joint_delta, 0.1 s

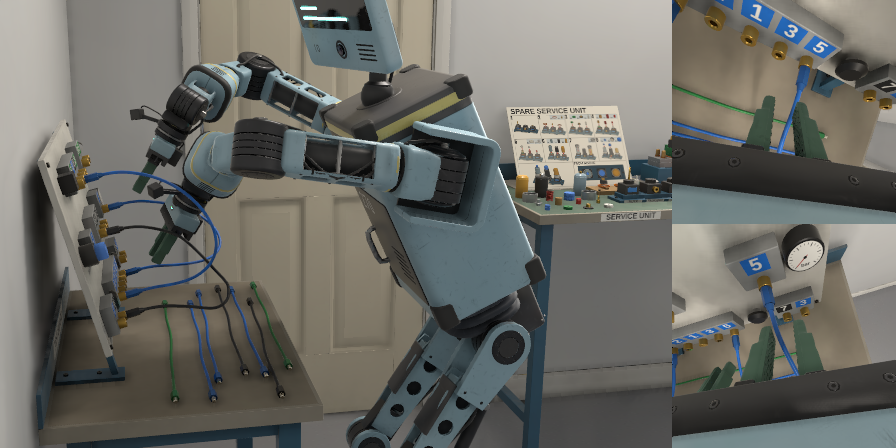R joints 146 38 -115 105 -98 69 -107, 591 -196 288, 52 -5 -85, -8 -100 1, 21. L joints 127 6 -109 92 -111 64 -74, 562 -54 168, 50 -12 -85, 13 -97 21, 21. Torso joints 421. Base. Camera 611 1815 674, -22 -95 -23, -97 22 1

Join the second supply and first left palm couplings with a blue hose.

R536524493584486566620500 L526517495596496581631500 B500500500
